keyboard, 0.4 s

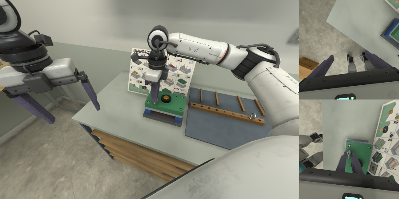R 27 342 357, 0 100 0, 35 0 94, 19. L -250 266 209, 0 100 0, 92 0 40, 128. Base. Camera 490, 0 70 71, 100 0 0

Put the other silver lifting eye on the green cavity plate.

R> d23 r38 s2 e4 z5
